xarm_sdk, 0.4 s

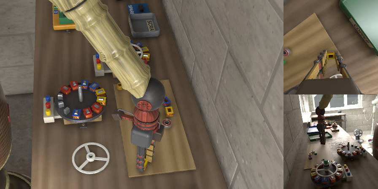R 568 -291 31, 0 1 -100, -58 -82 0, 28. Camera 356 -916 984, 21 66 -72, 96 -26 4
arm.set_servo_cartesian([568.4, -291.0, 31.0, -179.7, 0.3, -35.2])
arm.set_gripper_position(179)

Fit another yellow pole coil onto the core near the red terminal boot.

arm.set_servo_cartesian([568.7, -291.7, 35.9, -179.7, 0.4, -35.2])
arm.set_gripper_position(139)
